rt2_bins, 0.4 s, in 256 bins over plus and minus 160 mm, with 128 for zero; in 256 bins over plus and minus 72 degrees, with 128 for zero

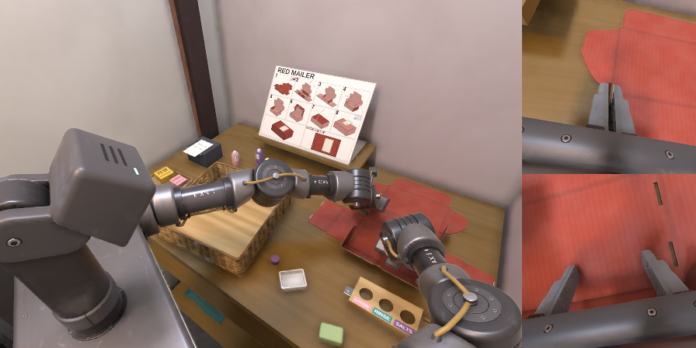R 720 -60 18, 50 14 -85, 27 -96 0, 80. L 837 121 51, 74 23 -64, 27 -96 -4, 4. Base. Camera 132 -267 751, 42 66 -62, 82 -57 -5

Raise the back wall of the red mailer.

0 128 128 128 128 128 128 70 123 127 133 126 132 129 253 128 128 128
